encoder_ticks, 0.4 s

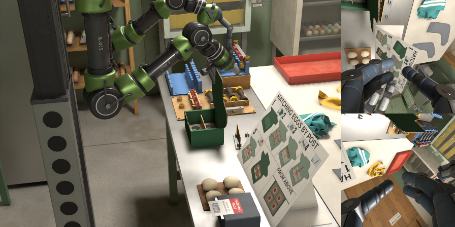R joints -16 -10 131 -5 -78 -78, 494 -31 386, 46 71 -53, -49 70 52, 13, tips 0 -16 146, 12 14 147, -12 14 147. L joints -18 -10 138 -5 -63 -153, 488 70 421, 40 -35 -85, 92 10 39, 11, tips 0 15 145, 12 -14 147, -12 -14 147. Torso joints 833. Base. Camera 129 -1533 1051, 9 87 -48, 99 -12 -4
1864,1936,3533,1987,1157,1158,13,0,-16,146,12,14,147,-12,14,147,1848,1940,3622,1989,1335,312,11,0,15,145,12,-14,147,-12,-14,147,833,0,0,2048

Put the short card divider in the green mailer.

1862,2044,3294,2005,1296,798,13,0,-16,146,12,15,147,-12,14,147,1848,1939,3623,1989,1335,312,12,0,14,145,12,-13,147,-12,-13,147,833,0,0,2048
